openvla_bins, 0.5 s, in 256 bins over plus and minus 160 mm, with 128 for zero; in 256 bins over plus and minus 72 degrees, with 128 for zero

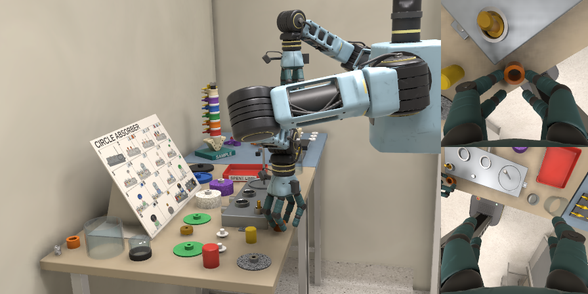R 226 -168 1445, 5 97 23, -3 -23 97, 112, tips 19 -66 131, 19 66 131, -19 66 131, -19 -66 131. L 168 198 1204, 5 97 23, 80 -18 57, 29, tips 19 22 131, 19 -23 131, -19 -21 130, -19 21 131. Base. Camera 506, -5 -97 -23

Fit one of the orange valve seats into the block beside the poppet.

128 128 128 128 128 128 255 128 128 128 128 128 128 128 128 128 128 128 128 127 116 125 128 128 128 28 128 123 127 128 134 126 128 134 126 128 123 126 128 128 128
